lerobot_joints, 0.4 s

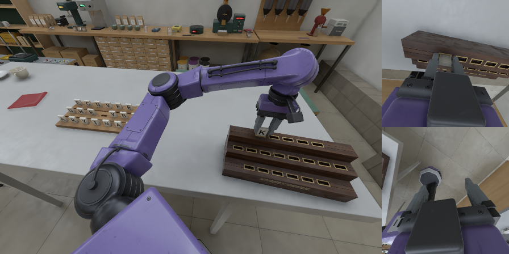R joints 166 52 30 62 8 -157 71, 431 -520 1386, 0 0 -100, -17 -99 0, 94. L joints 104 32 96 87 -31 -131 137, 522 119 1198, 0 0 -100, 53 -85 0, 36. Torso joints 839. Base. Head 45 46. Camera 107 57 1556, 49 49 -72, 71 -71 0
{"right_j1.pos": 166.2, "right_j2.pos": 51.5, "right_j3.pos": 30.1, "right_j4.pos": 61.8, "right_j5.pos": 7.7, "right_j6.pos": -156.6, "right_j7.pos": 71.2, "right_grip.pos": 100, "left_j1.pos": 104.0, "left_j2.pos": 32.1, "left_j3.pos": 96.1, "left_j4.pos": 87.4, "left_j5.pos": -31.0, "left_j6.pos": -130.8, "left_j7.pos": 136.7, "left_grip.pos": 38, "t1.pos": 838.7, "forward.pos": 0.0, "left.pos": 0.0, "turn_left.pos": 0.0, "pan.pos": 45.1, "tilt.pos": 46.0}

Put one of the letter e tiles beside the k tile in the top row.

{"right_j1.pos": 166.4, "right_j2.pos": 51.5, "right_j3.pos": 30.0, "right_j4.pos": 62.1, "right_j5.pos": 7.8, "right_j6.pos": -156.6, "right_j7.pos": 71.3, "right_grip.pos": 100, "left_j1.pos": 109.9, "left_j2.pos": 34.4, "left_j3.pos": 94.1, "left_j4.pos": 87.5, "left_j5.pos": -24.3, "left_j6.pos": -133.7, "left_j7.pos": 137.3, "left_grip.pos": 44, "t1.pos": 838.7, "forward.pos": -0.1, "left.pos": 0.0, "turn_left.pos": 0.0, "pan.pos": 45.0, "tilt.pos": 45.9}
